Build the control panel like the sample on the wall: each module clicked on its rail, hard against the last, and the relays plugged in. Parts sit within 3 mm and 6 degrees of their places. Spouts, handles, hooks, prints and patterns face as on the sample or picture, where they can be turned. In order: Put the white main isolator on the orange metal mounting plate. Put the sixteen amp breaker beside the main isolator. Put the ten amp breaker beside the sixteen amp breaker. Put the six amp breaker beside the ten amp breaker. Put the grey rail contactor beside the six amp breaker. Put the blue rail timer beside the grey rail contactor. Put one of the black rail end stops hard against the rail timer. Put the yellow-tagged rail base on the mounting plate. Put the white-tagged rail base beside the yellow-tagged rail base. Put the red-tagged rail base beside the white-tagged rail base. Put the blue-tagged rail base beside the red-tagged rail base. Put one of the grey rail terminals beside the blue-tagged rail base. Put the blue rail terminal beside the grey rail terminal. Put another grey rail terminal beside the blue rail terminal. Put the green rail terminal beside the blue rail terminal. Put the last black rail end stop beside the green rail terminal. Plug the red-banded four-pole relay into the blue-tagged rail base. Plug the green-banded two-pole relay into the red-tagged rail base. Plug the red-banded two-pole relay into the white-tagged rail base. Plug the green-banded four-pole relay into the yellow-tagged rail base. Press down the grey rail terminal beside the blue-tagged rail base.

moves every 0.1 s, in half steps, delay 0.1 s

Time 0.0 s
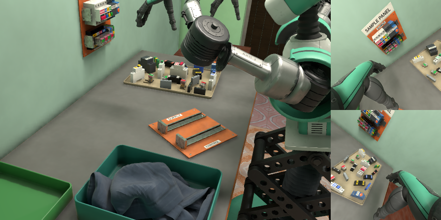C530 R571587611500600500406500534096t515488623i521606624m504606625r487607622l472604602e675562592 L497577525500600500594500466096t515512623i521394624m504394625r487393622l472396602e527563438

hold
B499499505
B498498516
B495496532
B493493547
B491491559
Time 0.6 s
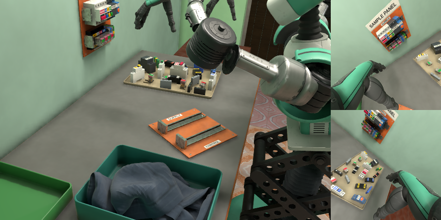C530 R562587606500600500403500526096t515488623i521606624m504606625r487607622l472604602e667562596 L496577515500600500597500475096t515512623i521394624m504394625r487393622l472396602e534563430

B491490566
B490490569
L500500500 B490490569
B491491564
B493493555
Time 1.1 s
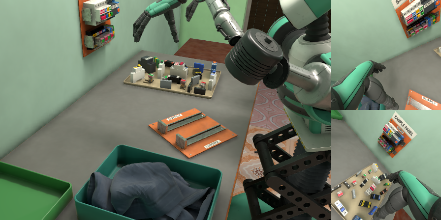C530 R540587589500600500400500501096t515488623i521606624m504606625r487607622l472604602e644562605 L499577483500600500600500500096t515512623i521394624m504394625r487393622l472396602e556563411

B494494542
B496496527
B498498512
hold
hold
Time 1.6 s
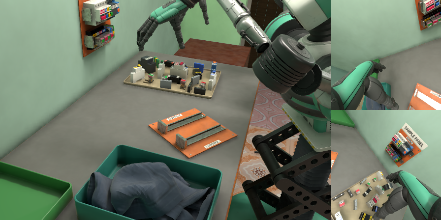C530 R533587582500600500400500492096t515488623i521606624m504606625r487607622l472604602e635562607 L501577473499600500600501509096t515512623i521394624m504394625r487393622l472396602e564563406

hold
hold
hold
L495500481500496500500
L488500458500490500500
L481500430500484500500
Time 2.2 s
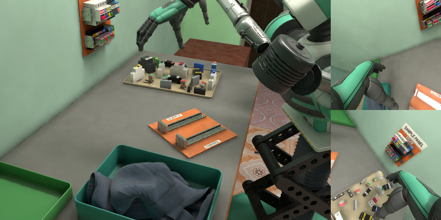C530 R533587582500600500400500492096t515488623i521606624m504606625r487607622l472604602e635562607 L500577470499600500599501511096t515512623i521394624m504394625r487393622l472396602e565563404

L478500407500480500500
L479500391500476500500
L482498384500474500500e526504451
L486498380500474500500e532502448
L493498379498474500500
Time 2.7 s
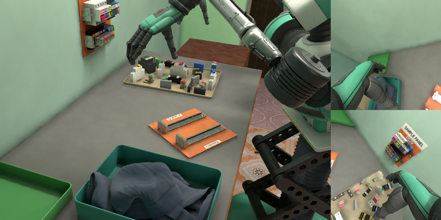C530 R533587582500600500400500492096t515488623i521606624m504606625r487607622l472604602e635562607 L495577443500600501595500531096t515512623i521394624m504394625r487393622l472396602e571565391

L499500378498474500500
L505502379498474500500
L511498380500474500500
L517498381500474500500e543506456
L523500382498474500500
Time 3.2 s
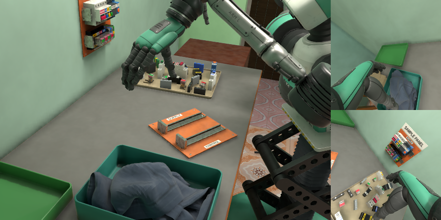C530 R533587582500600500400500492096t515488623i521606624m504606625r487607622l472604602e635562607 L496577410500600501585500553096t515512623i521394624m504394625r487393622l472396602e581568379

L529498383498474500500
L535498384498474500500
L540500385500474500500
L546500388500474500500e548512467
L550498390498474500500e547510471
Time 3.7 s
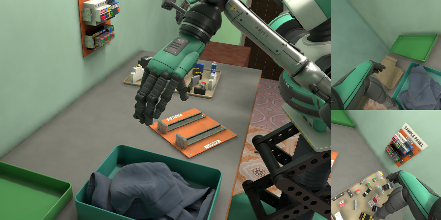C530 R533587582500600500400500492096t515488623i521606624m504606625r487607622l472604602e635562607 L505577379500600501569500572096t515512623i521394624m504394625r487393622l472396602e593572369

L555496393498474500500e549510473
L561498396498474500500e548510475
L567498399500474500500
L570500404500474500500
L571500412498474500500
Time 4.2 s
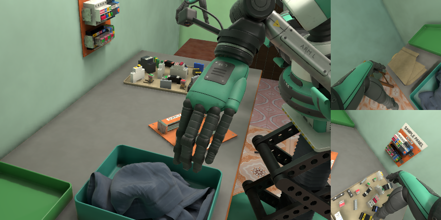C530 R533587582500600500400500492096t515488623i521606624m504606625r487607622l472604602e635562607 L522577350499600500550500587096t515512623i521394624m504394625r487393622l472396602e607576362

L567498423498478500500
L553498444500482500500
L538498462500488500500
L519500481498494498500
L507500495
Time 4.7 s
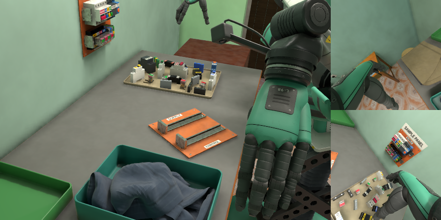C530 R533587581500600500400500492096t515488623i521606624m504606625r487607622l472604602e635562607 L536577334499600500535500594096t515512623i521394624m504394625r487393622l472396602e614579360

hold
L500498502500500500500
hold
hold
hold
L500498500
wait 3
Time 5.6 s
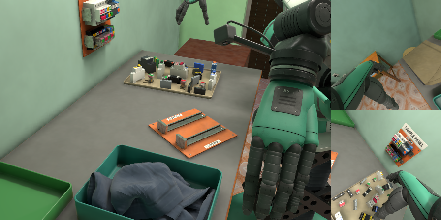C530 R533587582500600500400500492096t515488623i521606624m504606625r487607622l472604602e635562607 L536576334500600500534500594096t515512623i521394624m504394625r487393622l472396602e614579360

R500500502
R501506508500504500500e501508504
R499516520498510500500e501520508
R497528532496516499500e500532512
R496542540496520497500e498544516
R491550541498522498500e495550517
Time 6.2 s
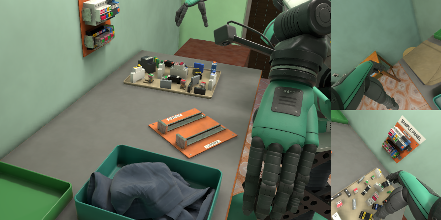C530 R532593588500600498400501503096t515488623i521606624m504606625r487607622l472604602e635568609 L536576334500600500534500594096t515512623i521394624m504394625r487393622l472396602e614579360

R486556538498524498500e485556518
R481556529498524500500e479558517
R477554521502522500500e475552514
R476546512504518499500e470544511
R475538504506516501500e468538509
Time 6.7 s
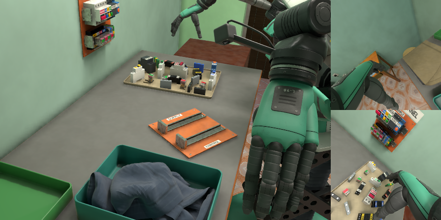C530 R527608595501600497403502524096t515488623i521606624m504606625r487607622l472604602e629582613 L536576334500600500534500594096t515512623i521394624m504394625r487393622l472396602e614579360

R478528501506512501500e473528506
R482518499506508501500e479518505
R490512498504506501500e486512502
R496502499e496506501 L500498500
R500504500
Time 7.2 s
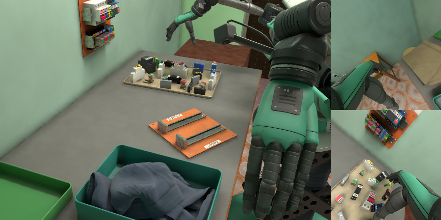C530 R523614595501600500405500531096t515488623i521606624m504606625r487607622l472604602e624587614 L536577334500600500534500594096t515512623i521394624m504394625r487393622l472396602e614579360

hold
hold
hold
Ri499500500m500496500
Ri497500500m500476497r500484501l500495502
Ri496500500m501449480r500456492l502471507
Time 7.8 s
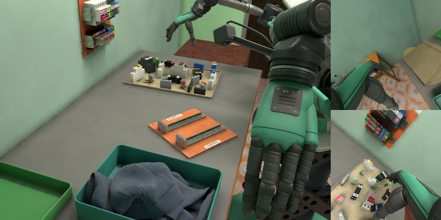C530 R523613595500600500405500531096t515488623i520606624m504599625r487604622l472603603e624587614 L536576334500600500534500594096t515512623i521394624m504394625r487393622l472396602e614579360

Ri495500500m502444456r502437465l506442492
Rm502464456r503451448l507441464
Rm501486472r503477456l505465455
Rl501491468
Rm500499495r500500495l500500488
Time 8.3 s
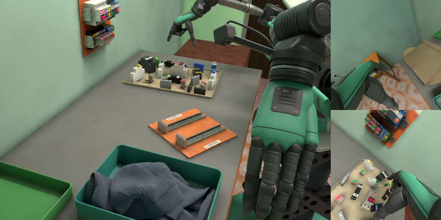C530 R523613595500600500405500531072t515488623i515605624m506544579r490540570l478539566e624587614 L536576334500600500534500594096t515512623i521394624m504394625r487393622l472396602e614579360

Rr500500496l501500494
hold
Rr500500498l500501497
Rr500500499
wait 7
R502512502t500503501i500492502
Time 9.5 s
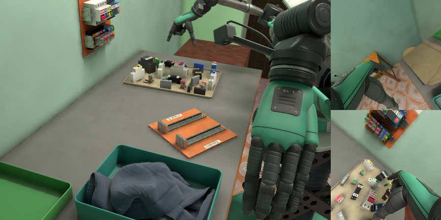C530 R523613595500600500405500531072t515488623i515605624m506544575r490540566l479539560e624587614 L536576334500600500534500594096t515512623i521394624m504394625r487393622l472396602e614579360

R503528505t500508502i500486502
R503548505498500502500t500511501i500484501
R502564502t500512501i500488500
R500572500t500510500i500496500
R500572500t500510500i500495500
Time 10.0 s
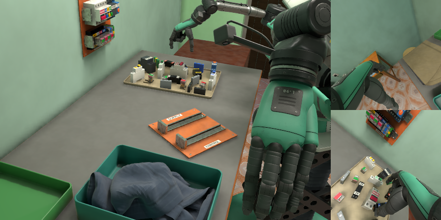C530 R524625596500600499405500531050t515500625i515588625m506544575r490540566l479539560e628587614 L536576334500600500534500594096t515512623i521394624m504394625r487393622l472396602e614579360

R500556500t500502500i500495500m500500499
R502536500t500511500i501484499m500500497r500501498l500500498
R502518500t500502500i500499500m500500499r499500500l501500500
Rm500500501
Rt500499499r500500501l500500501
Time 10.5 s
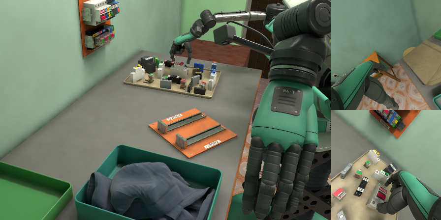C530 R524636596500600500405500531036t515510625i516579625m506544573r490540565l479539559e629586614 L536576334500600500534501594096t515512623i521394624m504394625r487393622l472396602e614579360

Rm500500501
hold
hold
R500510500500498498500t500504500i500497500
R498522500t500506500i500495500
R498526500
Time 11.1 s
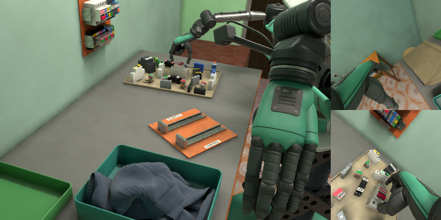C530 R524638596500600500405500530037t515511624i515582625m506544575r490540566l478539560e628586614 L536576334500600500534500594096t515512623i521394624m504394625r487393622l472396602e614579360

R500520498t500504500i500495500
R500510500t500504500i500495500
R500504500i500495500
Rt500503500i500495500
Rt500503500i500495500
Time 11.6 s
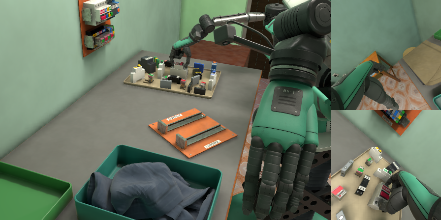C530 R523641596500600500405501530027t515518624i515575626m506544574r490540566l478539560e628586614 L536576334500600500534500594096t515512623i521394624m504394625r487393622l472396602e614579360

Rt500504501i499500500
Rt500505500i500494499m500500499r500500499l500500499
R502496500t501511498i501487497m500500497r500500497l500500497
R500486498t501516496i502481495l501500497
R499470496i502483496m500500497r500500497
R499448484502502500500t501518496i502482496m500500497r500500497l501501498
